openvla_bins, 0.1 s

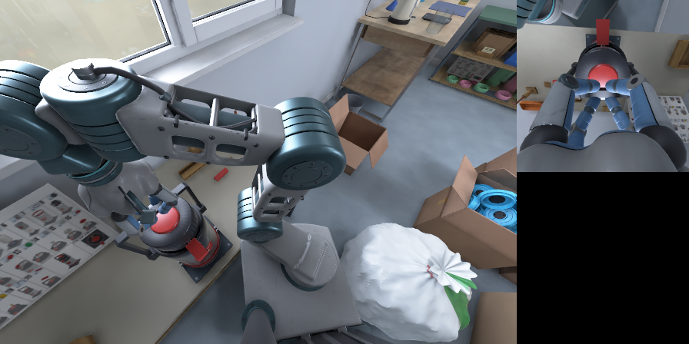R -230 82 399, -3 53 84, -99 7 -7, 20, tips 0 -20 156, 20 0 156, 0 19 157, -19 0 157. Base. Camera 788, 0 -54 -84

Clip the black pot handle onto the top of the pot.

128 129 130 128 127 129 9 128 128 128 128 128 128 128 128 128 128 128 128 128 128 128
